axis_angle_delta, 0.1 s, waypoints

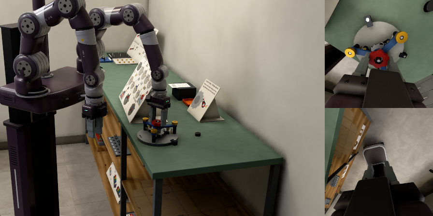R 304 -123 119, 0 1 -100, -5 -100 -1, 34. L 417 199 81, 1 -1 -100, 97 -24 1, 52. Base. Camera 1165 -1319 756, -41 85 -34, 89 45 4

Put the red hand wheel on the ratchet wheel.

right position: 0.0 -0.1 0.0; rotation: -0.06 -0.25 0.97 0.3
left position: 0.0 0.0 -0.8; rotation: 0.77 -0.14 0.62 0.8; gripper: 4.2
base: 0.0 0.0 0.0
